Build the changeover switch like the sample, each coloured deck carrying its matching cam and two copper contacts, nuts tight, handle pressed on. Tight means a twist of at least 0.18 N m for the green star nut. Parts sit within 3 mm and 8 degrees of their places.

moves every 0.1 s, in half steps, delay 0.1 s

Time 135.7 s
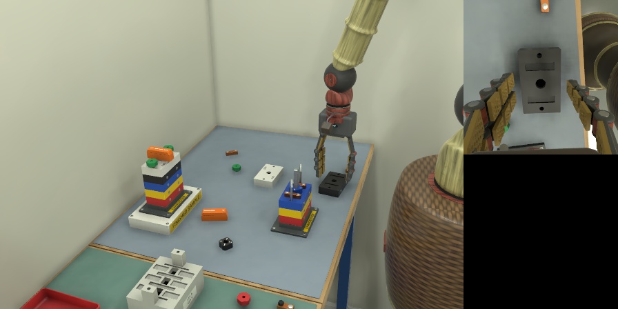C527 R564665537500600499588500452070e596502505

R503520499
R503514499
R501506498
hold
hold
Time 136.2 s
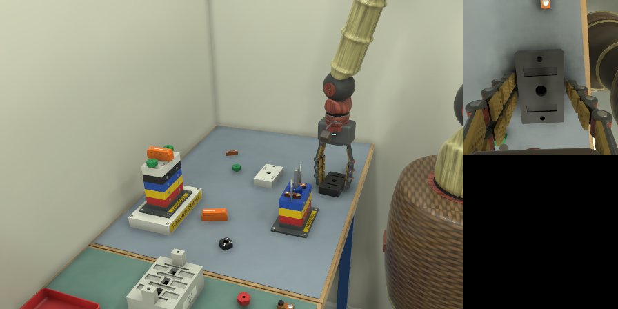C527 R564669537500600499587500451060e594504507

hold
R503498499
R503498499502500501493
R501498498500500500504
R501498498
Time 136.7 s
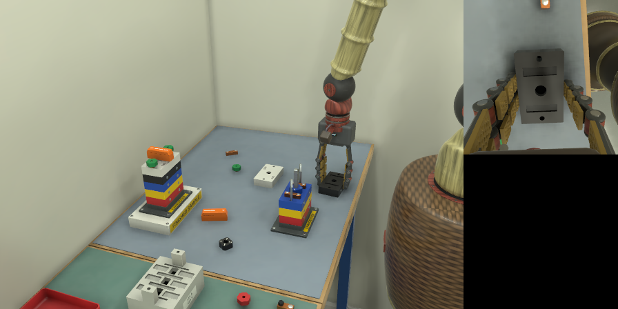C527 R564669537500600500587500451057e594504507

hold
hold
R501476498502500501490
R500448496500498500500
R495412492
